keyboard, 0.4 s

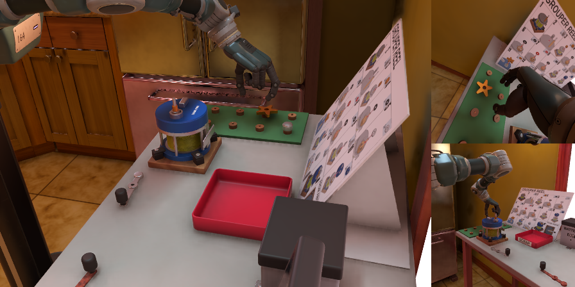R 70 465 994, 0 100 -1, 91 0 -43, 54, tips 15 13 124, 24 82 125, 6 82 125, -10 40 66, -22 39 60. Base. Camera 554, -3 52 85, 100 6 0

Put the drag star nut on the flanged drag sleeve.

> d26 f42 w21 q9
